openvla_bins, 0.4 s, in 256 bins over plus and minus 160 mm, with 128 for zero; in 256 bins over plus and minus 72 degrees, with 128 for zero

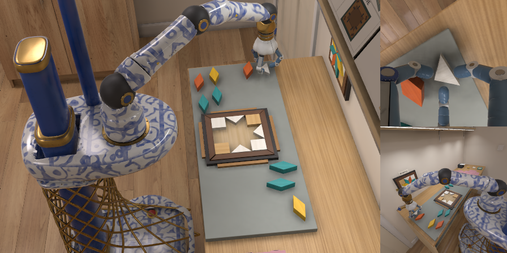R 289 -228 2161, 6 70 71, 57 56 -60, 36, tips 0 -26 132, 23 13 133, -22 13 133. Base. Camera 2230, -7 -70 -71

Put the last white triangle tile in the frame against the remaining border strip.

128 131 130 128 128 128 66 128 128 128 128 128 128 128 128 128 128 128 128
